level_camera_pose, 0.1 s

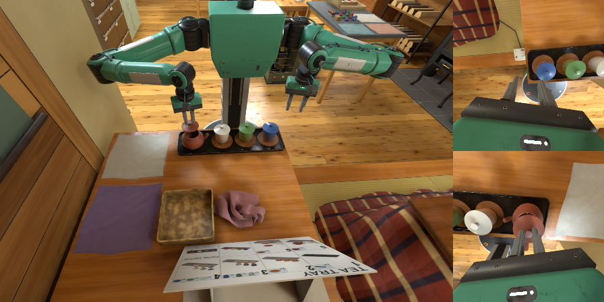R -142 577 651, 0 100 0, -94 0 -33, 16. L 284 506 663, 0 100 1, -98 0 18, 40. Base. Camera 725, 2 76 65, 100 -2 0
R464644413500600500406500467016 L571626416500600501402500518040 B500500500

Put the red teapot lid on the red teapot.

R465646414500600500406500466010
